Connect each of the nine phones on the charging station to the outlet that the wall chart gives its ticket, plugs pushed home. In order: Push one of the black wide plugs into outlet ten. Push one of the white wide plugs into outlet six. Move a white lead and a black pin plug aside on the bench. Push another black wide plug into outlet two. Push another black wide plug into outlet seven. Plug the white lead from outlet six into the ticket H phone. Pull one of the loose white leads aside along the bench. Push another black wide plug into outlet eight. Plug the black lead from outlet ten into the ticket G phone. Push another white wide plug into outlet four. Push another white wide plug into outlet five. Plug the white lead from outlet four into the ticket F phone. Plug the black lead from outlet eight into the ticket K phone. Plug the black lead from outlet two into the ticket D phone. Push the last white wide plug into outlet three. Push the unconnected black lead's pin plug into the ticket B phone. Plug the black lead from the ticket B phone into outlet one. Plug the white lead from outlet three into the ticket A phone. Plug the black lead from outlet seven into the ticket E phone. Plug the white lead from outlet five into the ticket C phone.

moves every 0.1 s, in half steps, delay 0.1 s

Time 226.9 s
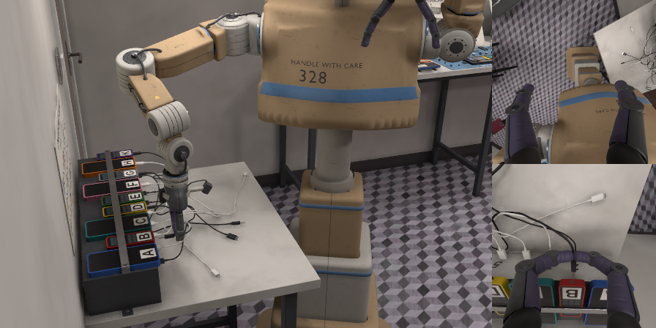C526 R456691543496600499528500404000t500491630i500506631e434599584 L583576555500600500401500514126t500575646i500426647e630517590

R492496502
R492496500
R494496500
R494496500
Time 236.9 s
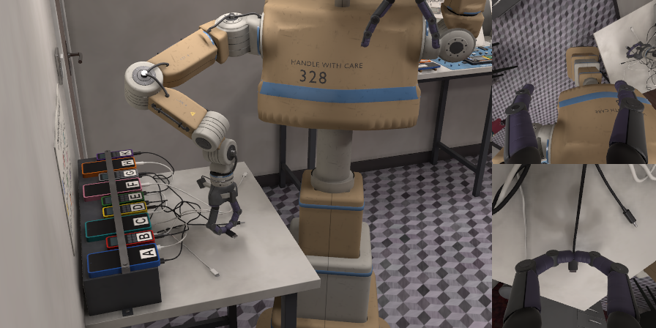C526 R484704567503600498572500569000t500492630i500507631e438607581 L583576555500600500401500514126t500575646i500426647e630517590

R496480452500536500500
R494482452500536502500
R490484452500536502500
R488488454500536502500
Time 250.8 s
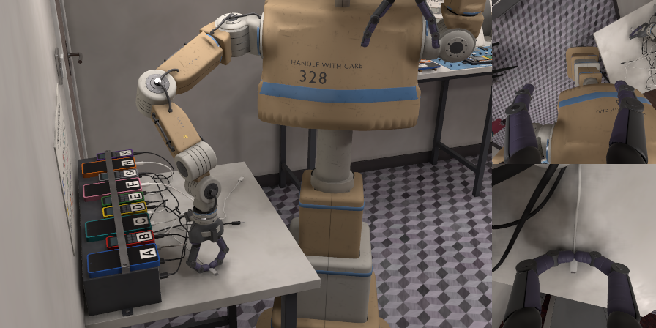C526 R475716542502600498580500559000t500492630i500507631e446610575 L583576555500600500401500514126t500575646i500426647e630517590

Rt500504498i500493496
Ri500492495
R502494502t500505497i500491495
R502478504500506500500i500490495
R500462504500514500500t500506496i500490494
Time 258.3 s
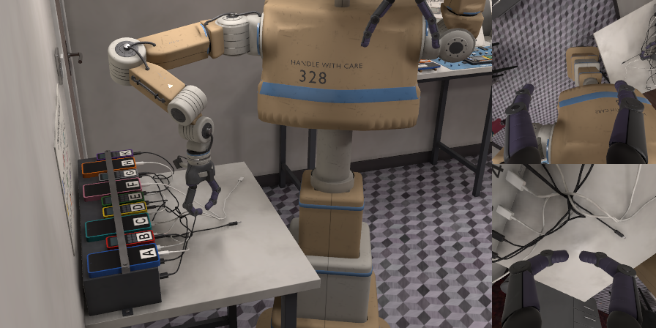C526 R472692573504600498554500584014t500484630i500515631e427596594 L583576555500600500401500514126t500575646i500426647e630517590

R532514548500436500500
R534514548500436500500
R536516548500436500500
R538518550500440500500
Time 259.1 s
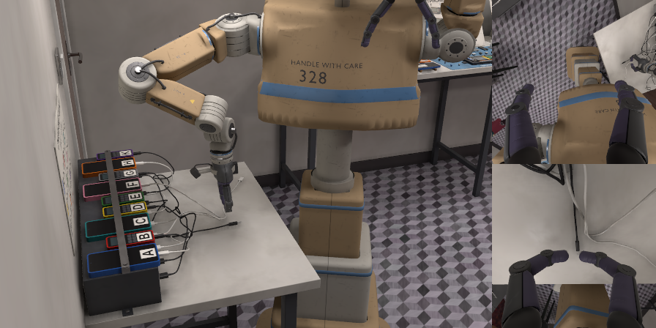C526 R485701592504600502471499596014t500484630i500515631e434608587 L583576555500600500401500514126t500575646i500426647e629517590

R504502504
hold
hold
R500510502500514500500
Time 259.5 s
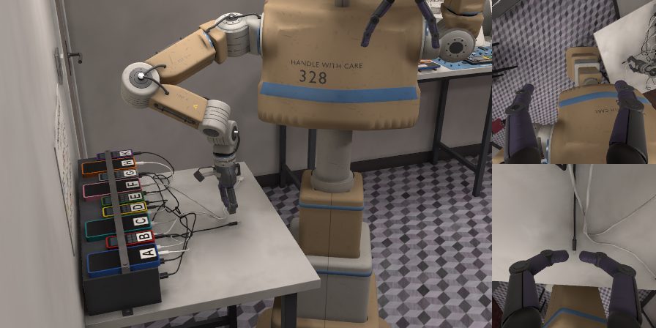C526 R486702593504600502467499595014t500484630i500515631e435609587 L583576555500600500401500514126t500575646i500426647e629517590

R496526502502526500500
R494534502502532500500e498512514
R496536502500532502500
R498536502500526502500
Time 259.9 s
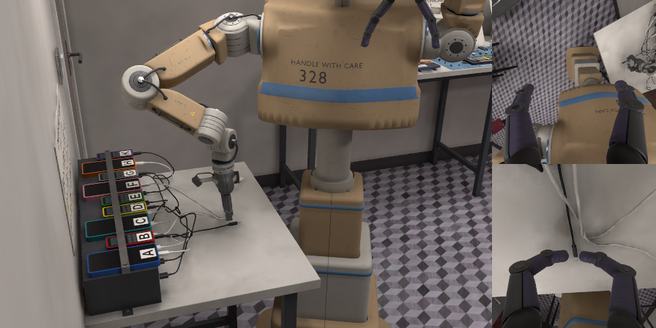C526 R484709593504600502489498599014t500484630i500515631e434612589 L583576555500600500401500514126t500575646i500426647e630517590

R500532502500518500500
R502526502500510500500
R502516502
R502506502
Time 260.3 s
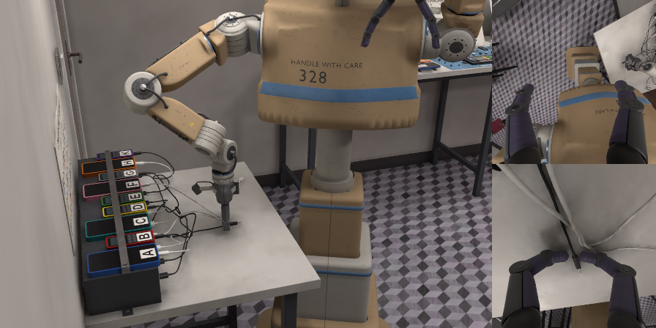C526 R484716593503600503497497600014t500484630i500515631e435616591 L583576555500600500401500514126t500575646i500426647e630517590

R502500500
hold
Rt500505500i500495500
hold
Ri500495500
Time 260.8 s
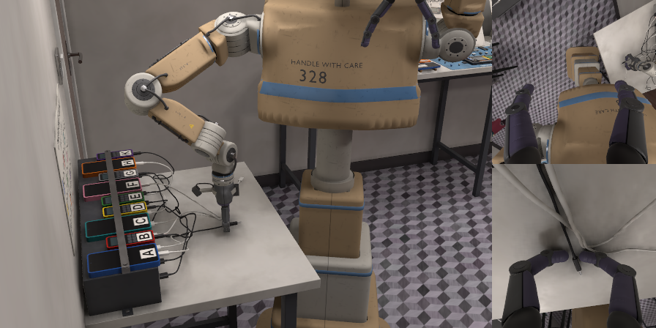C526 R484716593504600502497498600010t500486630i500513631e435616591 L583576555500600500401500514126t500575646i500426647e630517590

Rt500504500i500495500
Ri500495500
Rt500504500i500494500
Rt500499499i500499499
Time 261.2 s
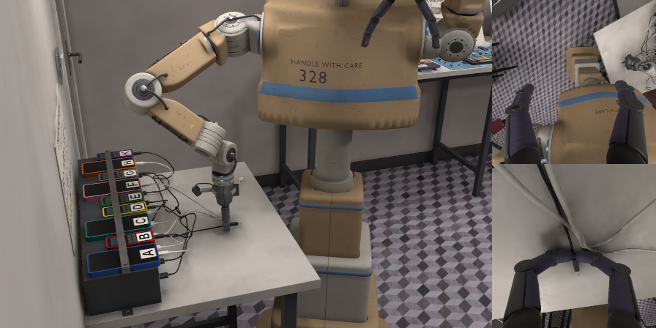C526 R484716593504600502497498600001t500491631i500508631e435616591 L583576555500600500401500514126t500575646i500426647e630517590

Rt500503497i500494496
Rt500504497i500493496
hold
hold
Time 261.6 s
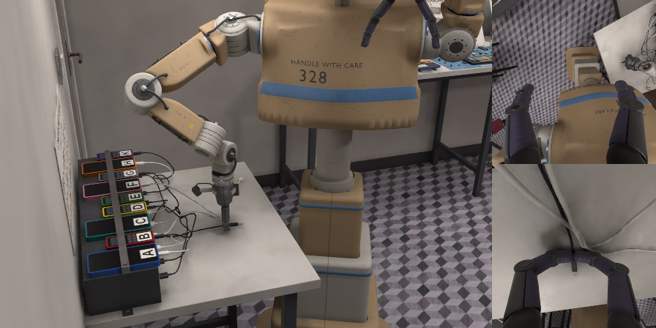C526 R484716593504600502497498600000t500491630i500507630e435616591 L583576555500600500401500514126t500575646i500426647e630517590

hold
R500476500500504500500
R498454498500512500500
R498452494500532500500
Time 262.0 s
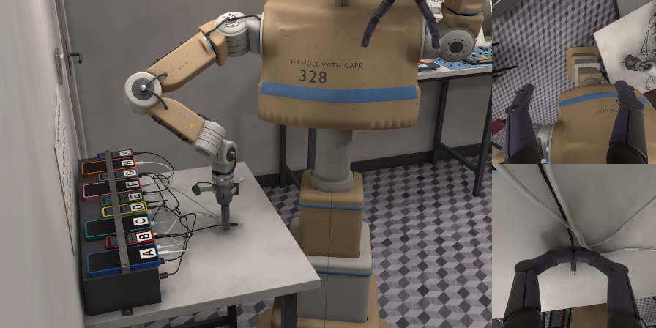C526 R484713593504600502500498600000t500491630i500506631e434613591 L583576555500600500401500514126t500575646i500426647e630517590

R500460490500550500500
R500462486500558500500t500505498i500493496
R498464484500556500500t500505497i500492495
R496464482500558502500
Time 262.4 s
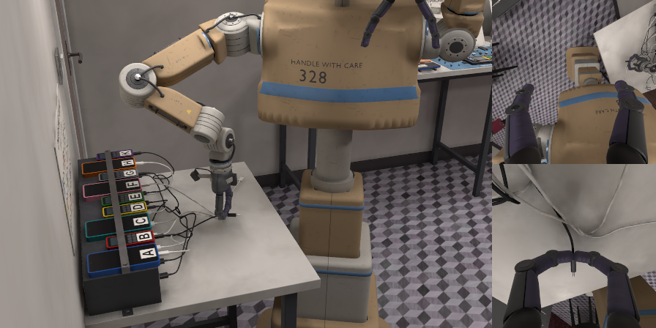C526 R483704590505600500535498593000t500492630i500506631e432608591 L583576555500600500401500514126t500575646i500426647e630517590

R494464484500558502500t500506496i500490494e498472488
R490464488500558500500
R484466492500558500500t500507496i500488493
R480470496502558502500
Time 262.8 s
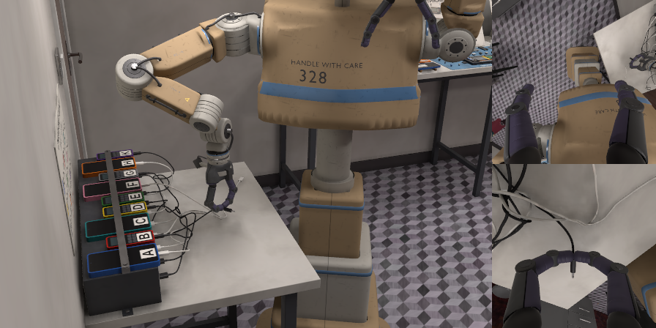C526 R481697586504600498572498569000t500492630i500506631e430603592 L583576555500600500401500514126t500575646i500426647e630517590

R476472498500558502500t500508495i500487492
R472476502500558500500i500486491
R470480506500558500500t500509494i500485490
R466480508500558502500
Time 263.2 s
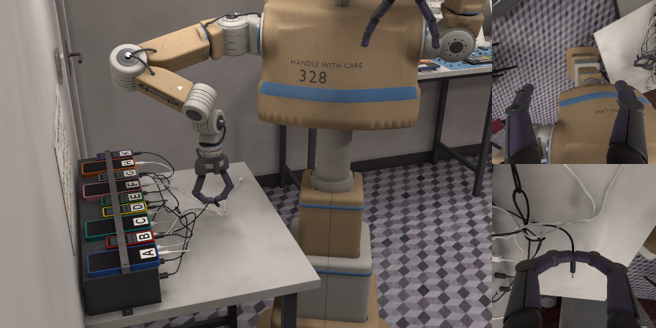C526 R475692586503600497595498532000t500492630i500506631e425598599 L583576555500600500401500514126t500575646i500426647e630517590

R466482510500558502500t500511493i500484489
R468486510500558500500
R468488510500556500500t500511492i500483487
R466490512502558502500t500512492i500482487
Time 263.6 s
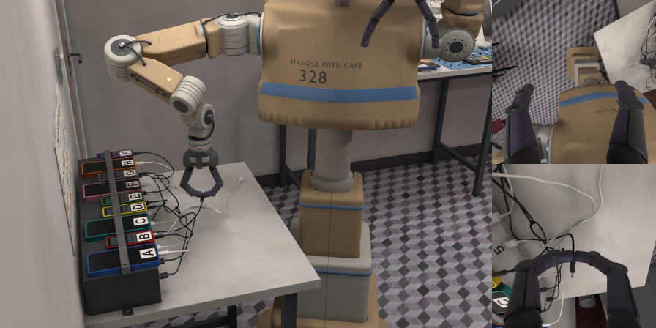C526 R467689587501600496599499488000t500492630i500506631e421595608 L583576555500600500401500514126t500575646i500426647e630517590

R466492514502558502500i500481486
R466496516500558502500
R466498516500558500500t500513491i500479485
R466502516500558500500
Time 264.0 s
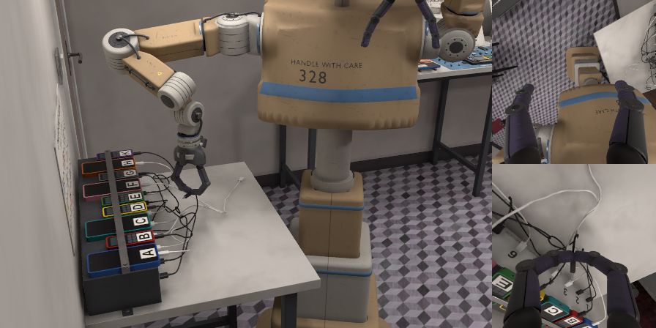C526 R459688590499600497585499448000t500492630i500506631e419594618 L583576555500600500401500514126t500575646i500426647e630517590

R466504514500558502500t500514490i500478484
R466504512500558502500t500515489i500478482
R466504508500556500500
R466506506500554500500t500516488i500476481
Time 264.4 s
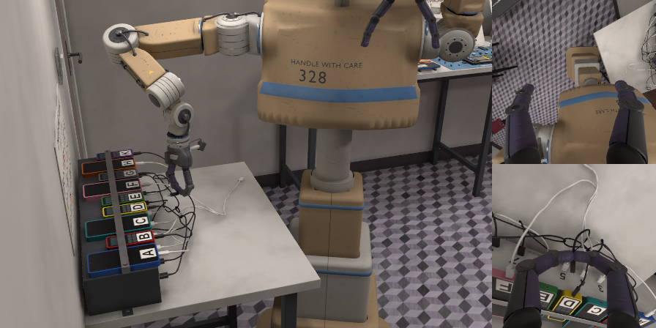C526 R451689593497600498555500416000t500492630i500506631e419593626 L583576555500600500401500514126t500575646i500426647e630517590

R468504502500548502500
R468504500500530502500i500475480
R472504500500512500500t500517487i500475479
R484500500
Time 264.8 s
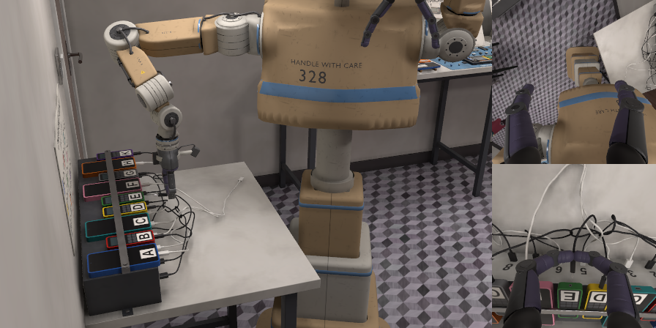C526 R444691593497600499528500404000t500492630i500506631e419592629 L583576555500600500401500514126t500575646i500426647e630517590

hold
hold
hold
hold
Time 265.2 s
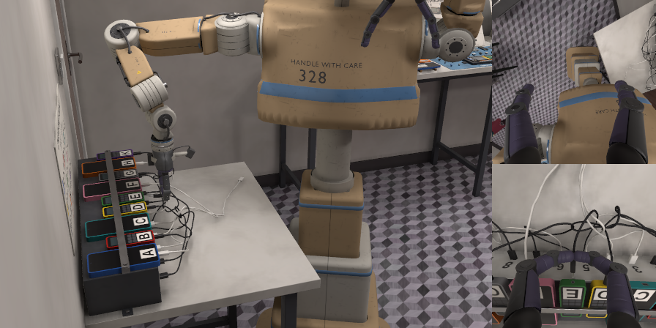C526 R442691592497600499528500404000t500492630i500506631e419592630 L583576555500600500401500514126t500575646i500426647e630517590

hold
R498498500
R494500498
R492500498
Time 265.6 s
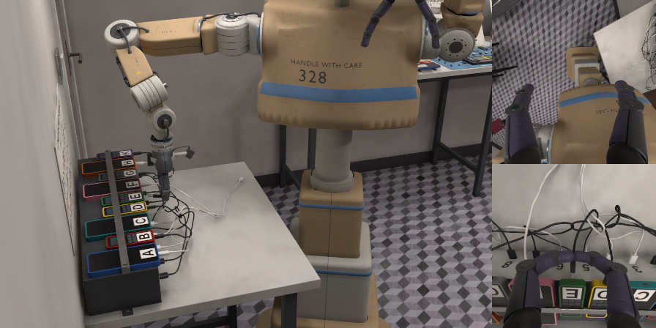C526 R441691592497600499528500404000t500492630i500506631e419592630 L583576555500600500401500514126t500575646i500426647e630517590

R494498498
R494498498
R494496498
R494496500
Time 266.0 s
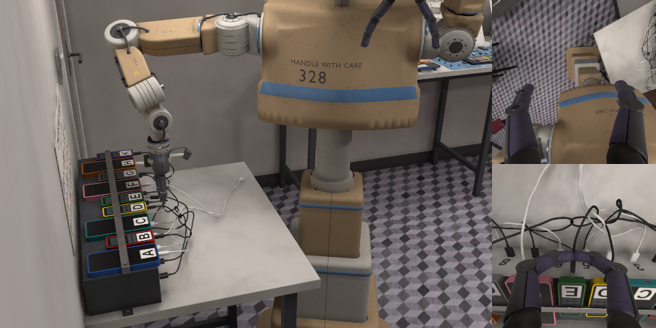C526 R440692591497600499528500404000t500492630i500506631e419592630 L583576555500600500401500514126t500575646i500426647e630517590

R494494500
R492492500
R492490498
R490490496
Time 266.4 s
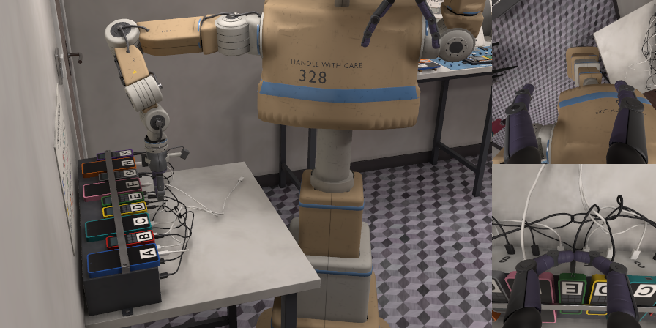C526 R438691591497600499529500404000t500492630i500506631e419592631 L583576555500600500401500514126t500575646i500426647e630517590

R488490496
R488492498
R486492496
R484494494
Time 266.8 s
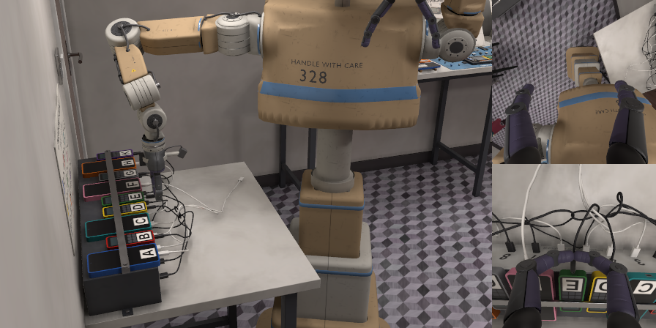C526 R437690591498600500529500404000t500492631i500506632e419592631 L583576555500600500401500514126t500575646i500426647e630517590

R482494494
R484494496498502502500
hold
hold
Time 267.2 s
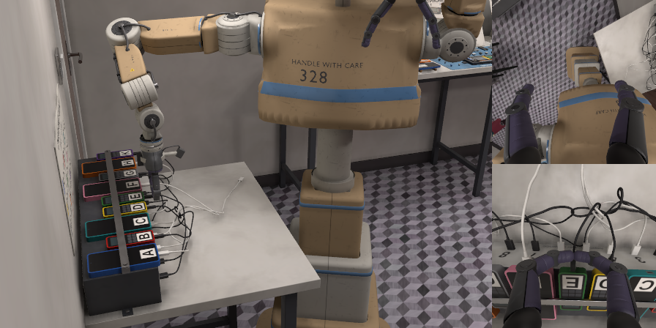C526 R436690590498600499528500404000t500492631i500506632e419591632 L584576555500600500401500514126t500575646i500426647e629517590

hold
hold
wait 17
R496496500i500474479
R502498502t500512491i500481485
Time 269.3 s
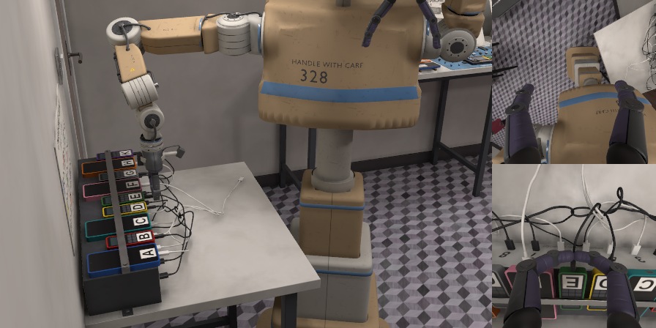C526 R436690590497600499528500404000t500492631i500506632e419591632 L584576555500600500401500514126t500575646i500426647e629517590

R504498502t500501497i500496494e498500500
R506494504t500493499i500507498e500502500
R510478508t500492499i500509499e500496508
R516464518500502500500t500491501i500510500e500490518
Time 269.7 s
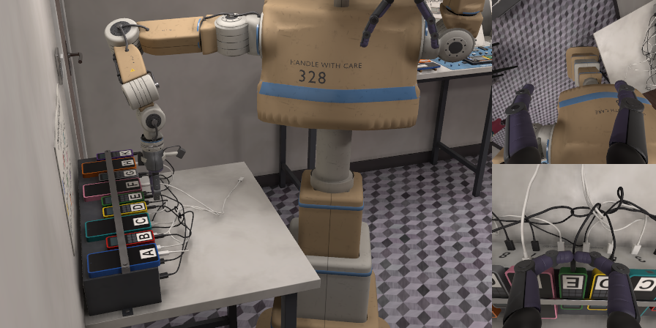C526 R437689591497600499528500404006t500487629i500510629e419591633 L583576555500600500401500514126t500575646i500426647e630517590

R522466540500516500500t500496501i500506501e502416492 Le500500494
R525476568500532500500t500500501i500502501e508380480
R527476602502552502500t500501500e514344474
R533468632502570504500e522322464
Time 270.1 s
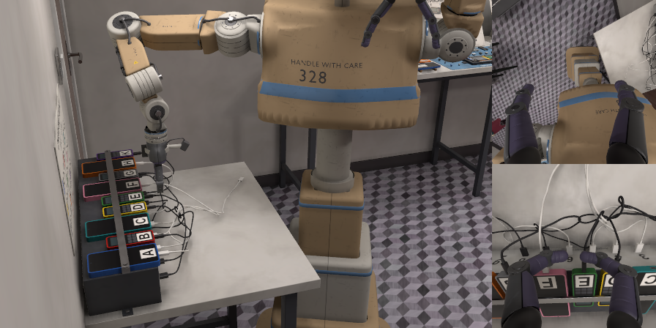C526 R438687599498600499514499401015t500484630i500516631e419585639 L583576555500600500401500514126t500575646i500426647e630517590

R537470654502582502500i500499500
R539478662502588500500
R531488658502590500500
R519504626500574502500
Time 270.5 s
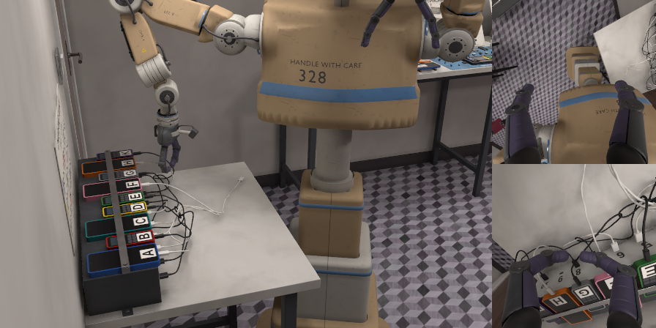C526 R444684629496600502459500409014t500484630i500515631e424562636 L584576555500600500401500514126t500575646i500426647e630517590

R531516608500564500500
R547520604500564500500
R563522594500564500500
R573524581500564500500
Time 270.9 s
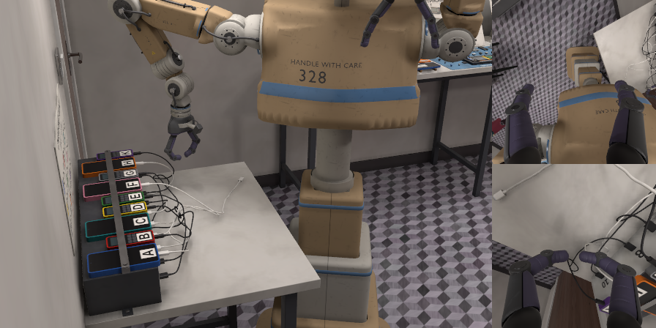C526 R453689650498600503421500439014t500484630i500515631e421573642 L583576555500600500401500514126t500575646i500426647e630517590

R586528567500564502500
R594530553500564502500e516688524
R600530533500562502500e546670554
R608532515500564502500e571638587
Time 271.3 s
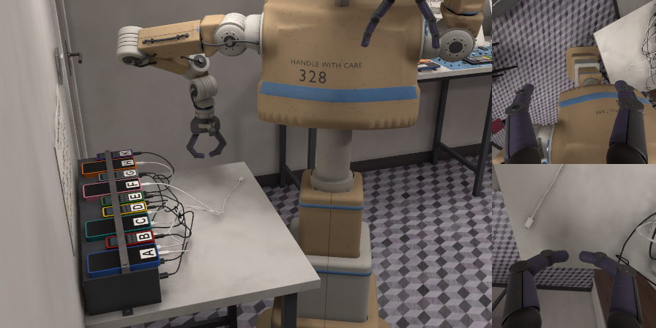C526 R472696661500600504402501482014t500484630i500515631e424608648 L583576555500600500401500514126t500575646i500426647e630517589

R600528495500558502500e579586601
R588522487502552502500e583548607
R562516484500534502500e573522589
R542510486500518502500e560512564
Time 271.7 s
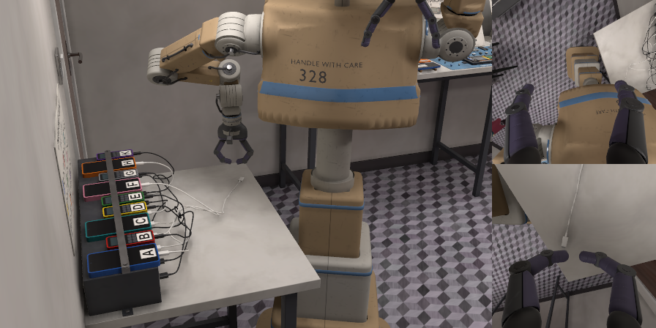C526 R491701660501600505402500518014t500484630i500515631e441621669 L583576555500600500401500514126t500575646i500426647e629517590

R522504492
hold
hold
hold
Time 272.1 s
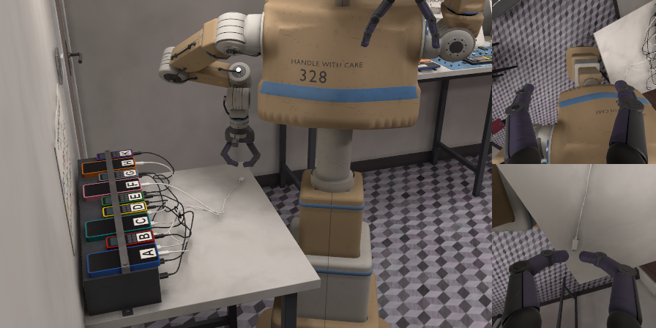C526 R493702659501600505402500521014t500484630i500515631e445622673 L583576555500600500401500514126t500575646i500426647e629517589

hold
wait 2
R502498498
hold
hold
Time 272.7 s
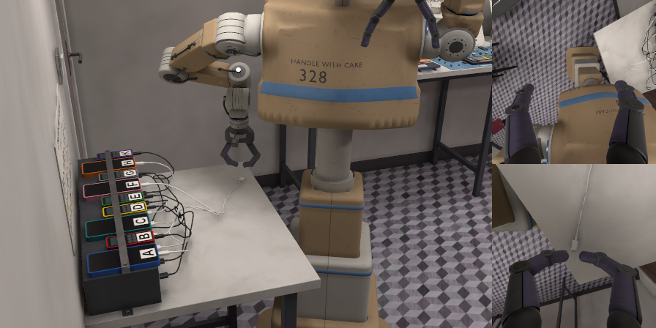C526 R493702659501600505402500521014t500484630i500515631e445622673 L583576555500600500401500514126t500575646i500426647e629517589

hold
R500522498498510500500e488496490
R496548496496518500500e476500474
R494554498498518500500
R496548498500514500500
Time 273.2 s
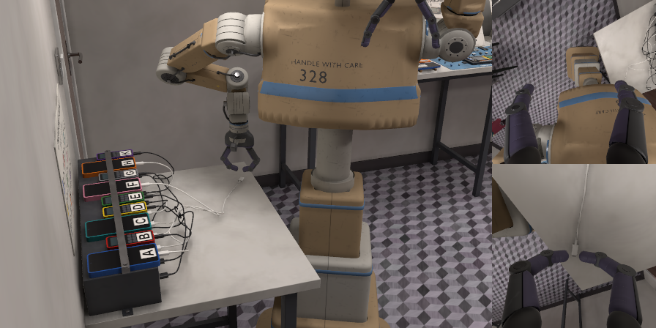C526 R493709658501600503404500528014t500484630i500515631e442623669 L583576555500600500401500515126t500575646i500426647e629517590

R500536500500508500500
R502520500
R502508500
hold
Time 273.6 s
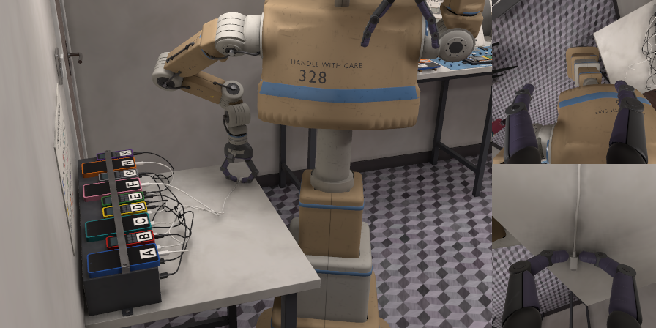C526 R492716658501600503406500533014t500484630i500515631e441625666 L583576555500600500401500514126t500575646i500426647e629517590

hold
R502498500t500505500i500495500
hold
Ri500495500
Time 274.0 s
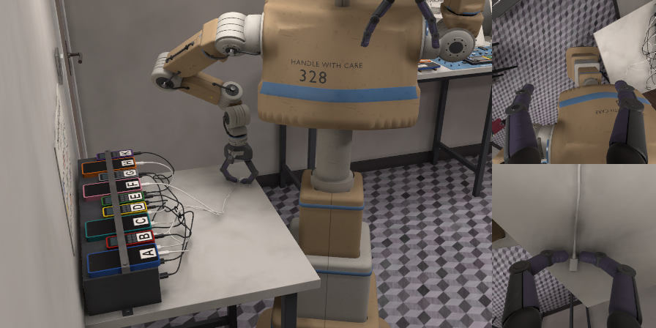C526 R492716658501600503406500533010t500486630i500513631e441624666 L583576555500600500401500514126t500575646i500426647e629517590

Rt500503500i500495500
Rt500503500i500495500
Rt500503500i500495500
Rt500504500i500496500
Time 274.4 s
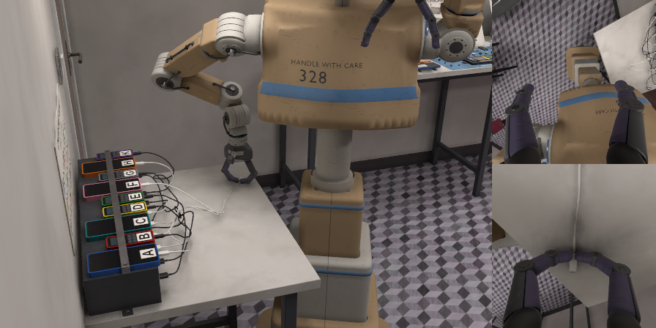C526 R492716658501600503406500533001t500491630i500508631e441624666 L583576555500600500401500514126t500575646i500426647e629517590

Rt500503498i500494497
hold
Rt500503497i500494496
Rt500503498
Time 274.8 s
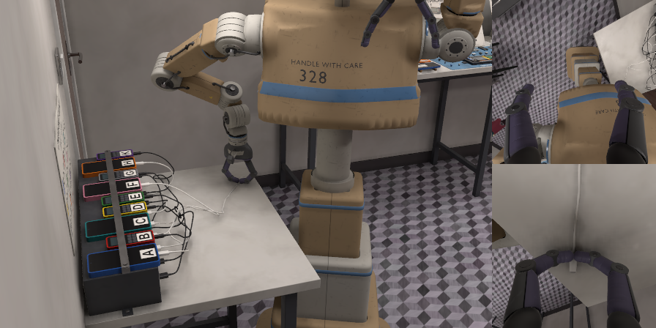C526 R492716658501600503406500533000t500491630i500507631e441624666 L583576555500600500401500514126t500575646i500426647e629517590

hold
hold
R488480496500494500500
R470460490500486500500
R446452484500470500500
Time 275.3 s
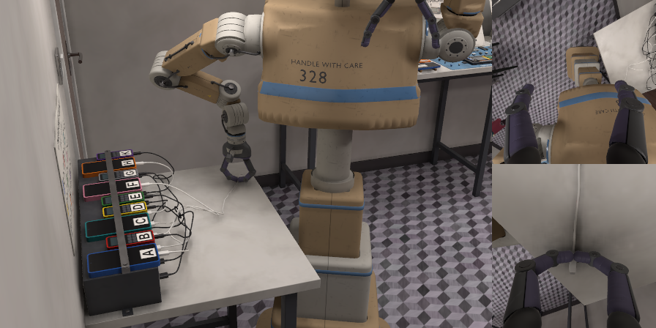C526 R489712657501600503404500528000t500491630i500507631e438621664 L583576555500600500401500514126t500575646i500426647e629517590

R426450479500456500500t500504498i500493496
R416450471500448500500
R416452461500446500500t500505497i500491495
R424454449500446500500
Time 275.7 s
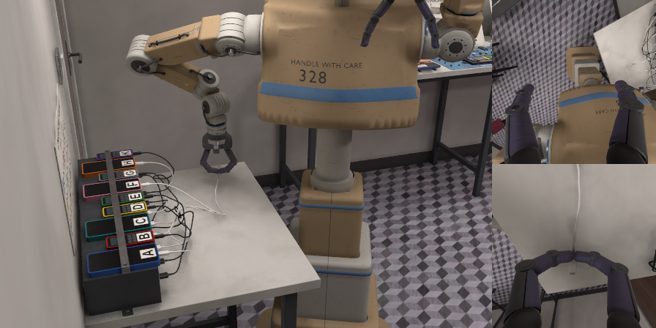C526 R471702650500600503400500492000t500492630i500506631e423603648 L583576555500600500401500514126t500575646i500426647e629517590

R432456440500446500500t500506496i500490494
R439456432500446500500
R443458426500448498500t500507496i500488493
R451462422500448498500
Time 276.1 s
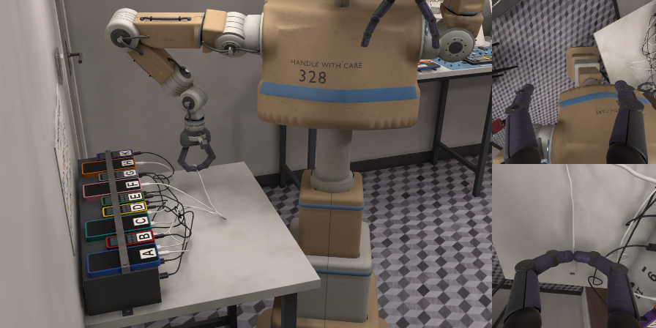C526 R457693635498600502412500453000t500492630i500506631e419580630 L583576555500600500401500514126t500575646i500426647e630517590

R461464416500448500500t500508495i500487492
R473468408502446500500i500486491
R483474406502446500500t500509494i500485490
R493480402502446500500e508492444
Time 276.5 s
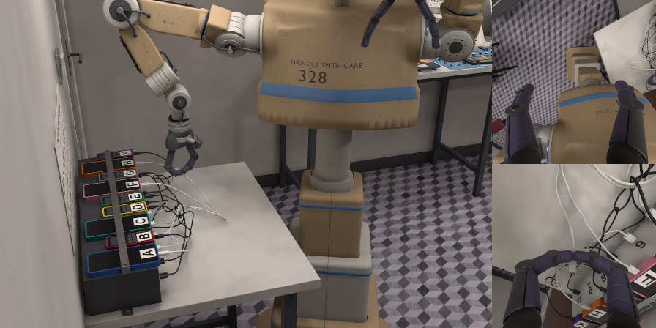C526 R450687615498600502437500422000t500492630i500506631e421569620 L583576555500600500401500514126t500575646i500426647e630517590

R503484398500448500500t500510493i500484489e513498430
R509486396500448500500e521494418
R513490394498446500500t500511493i500482488e533488406
R519496394498446500500e539490406
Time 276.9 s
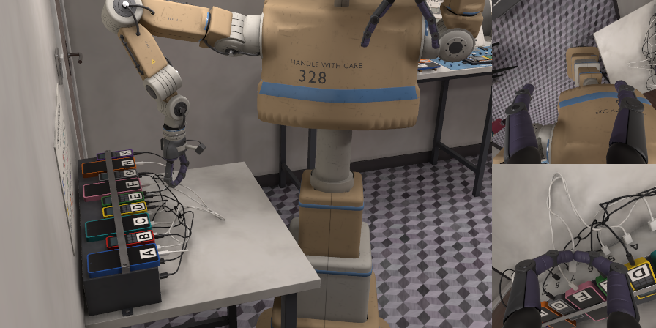C526 R451685592497600502473501404000t500492630i500506631e426567602 L583576555500600500401500514126t500575646i500426647e630517590

R521502396498446500500t500512492i500481486
R517510398498446498500t500513491i500480485
R507516404498450498500
R495518422498458500500t500514490i500479484
